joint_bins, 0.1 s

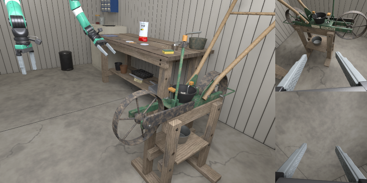R joints 0 2 54 0 -54 127, 226 -200 829, 3 0 -100, 79 -61 2, 80. L joints 78 -15 43 -76 43 -147, 188 310 868, 75 33 -58, 40 -91 0, 80. Torso joints 618. Base. Camera 1293 -231 1133, -74 53 -42, 57 82 4

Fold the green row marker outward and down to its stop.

128 128 128 128 128 128 255 129 128 128 127 128 128 255 128 128 128 128
